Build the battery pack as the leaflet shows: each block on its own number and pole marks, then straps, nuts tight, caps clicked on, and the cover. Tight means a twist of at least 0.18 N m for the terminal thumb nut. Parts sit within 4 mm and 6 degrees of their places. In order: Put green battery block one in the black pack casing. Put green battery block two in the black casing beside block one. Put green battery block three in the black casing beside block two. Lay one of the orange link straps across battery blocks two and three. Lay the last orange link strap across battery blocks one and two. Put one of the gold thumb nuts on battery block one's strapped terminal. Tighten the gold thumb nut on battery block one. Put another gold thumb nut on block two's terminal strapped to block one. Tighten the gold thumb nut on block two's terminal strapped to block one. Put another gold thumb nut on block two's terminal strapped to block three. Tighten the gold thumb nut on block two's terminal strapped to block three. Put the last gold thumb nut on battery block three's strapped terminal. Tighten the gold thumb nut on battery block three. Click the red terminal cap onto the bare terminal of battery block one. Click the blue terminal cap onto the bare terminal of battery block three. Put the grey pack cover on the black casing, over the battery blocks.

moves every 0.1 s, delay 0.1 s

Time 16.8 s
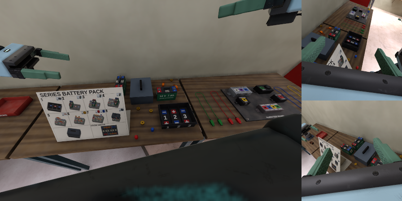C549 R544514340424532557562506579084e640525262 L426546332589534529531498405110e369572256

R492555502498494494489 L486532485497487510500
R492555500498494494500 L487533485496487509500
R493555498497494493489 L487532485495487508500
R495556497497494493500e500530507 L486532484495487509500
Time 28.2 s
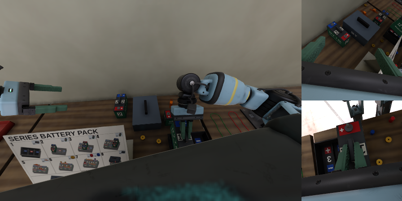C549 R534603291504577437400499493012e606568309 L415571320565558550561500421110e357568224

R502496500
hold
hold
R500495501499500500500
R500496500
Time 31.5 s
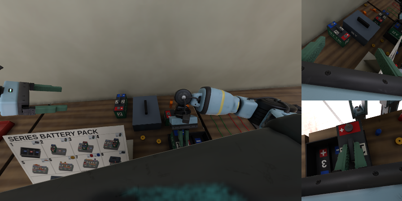C549 R535619290505570429400499492012e605576306 L415571320565558550561500421110e357568224

R499508500
R500506500499500500500
R500504501
R500501501
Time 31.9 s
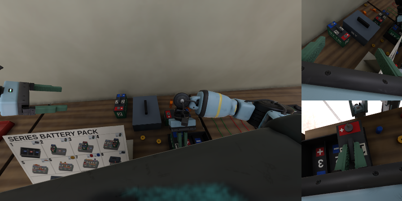C549 R535625290505570429400499492012e605578305 L415571320565558550561500421110e357568224

R499498501
hold
hold
hold
R501502499500500501528
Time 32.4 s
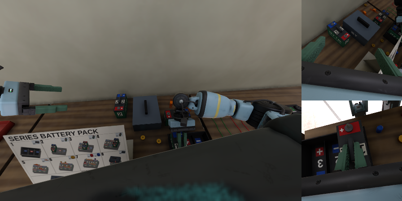C549 R535625290506570429400500492012e605579305 L415571320565558550561500421110e357568224

hold
hold
hold
R500498500
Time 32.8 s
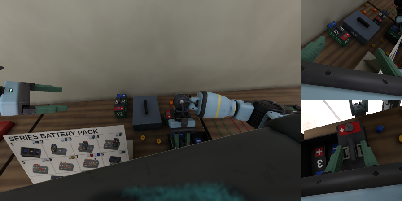C549 R535626290505570429400499492040e605579305 L415571320565558550561500421110e357568224

R500484500
R498469502500501500500
R486467511500508500500
R473473520500515500508e491489511
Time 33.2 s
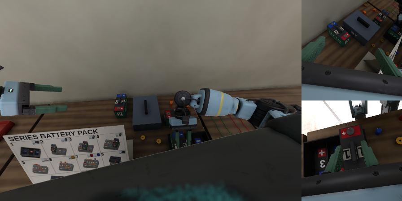C549 R535619290505570429400499492040e605576306 L415571320565558550561500421110e357568224

R466481526500519500500
R464486529500519500508
R462491530500519500500
R462492530500519500506
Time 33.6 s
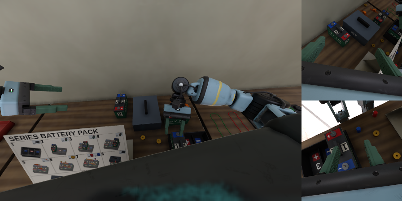C549 R521610301487570430402499518053e600573311 L415571320565558550561500421110e358568225

R462494531500519500500
R462495531500519500505
R462496532500519500500
R463497532501519500505
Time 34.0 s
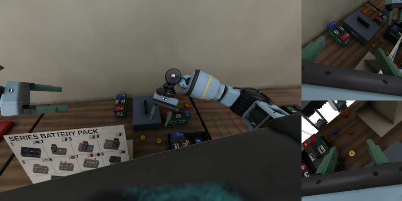C549 R505607314468570436411500545064e591574315 L415571320565558550561500421110e357568225

R463498532501519500500
R463498532501519501506e480496508
R463499532501519501500
R463500533500520500500
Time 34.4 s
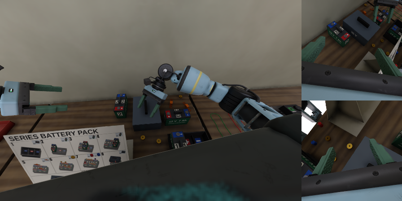C549 R488606328451570448427500568075e581573319 L415571320565558550561500421110e357568225

R463501532500520500500
R463502533501519500500
R464503533501519500500
R464503533501519500500
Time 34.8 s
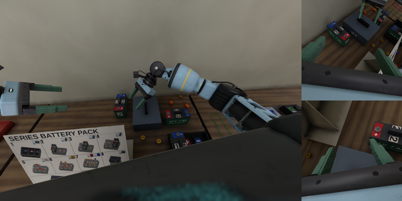C549 R474606341440570462447500585075e570572321 L415571320565558550561500421110e357568224

R464505533500519500500
R464507533500520500500
R464513533501519500500
R466519530501518500500
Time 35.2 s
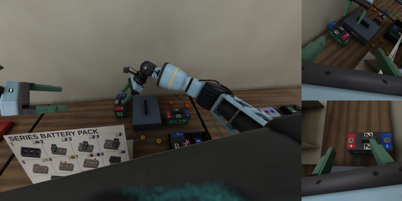C549 R456609357431570482476501597075e557571322 L415571320565558550561500421110e357568224

R475525518501512499500
R485526507501505499500
R493518502
hold
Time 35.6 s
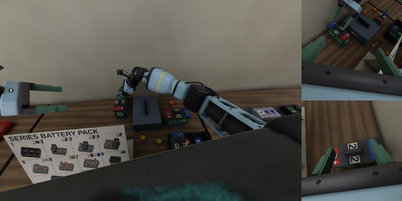C549 R445618366430571495493501600075e544572320 L415571320565558550561500421110e358568225

hold
hold
hold
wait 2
R501501500
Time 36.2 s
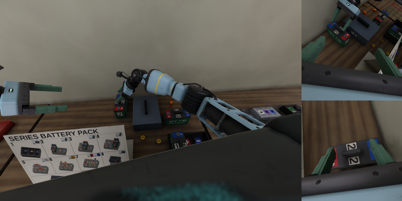C549 R444620366430571496494500600075e542573320 L415571320565558550561500421110e357568224

hold
hold
hold
R499506498500500501496
R498512496500500501490
